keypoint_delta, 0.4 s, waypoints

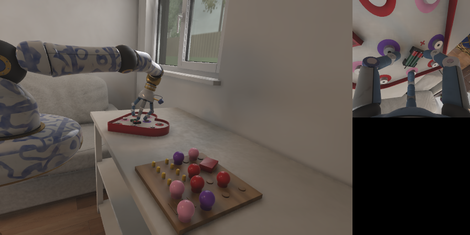R -172 287 984, -29 94 -18, -79 -34 -51, 57, tips 0 -34 147, 34 18 147, -33 19 146. Camera 352, 2 27 96, 100 -8 0

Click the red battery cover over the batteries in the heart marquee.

R543478433527507509470501543t500488500i506505499m492505500
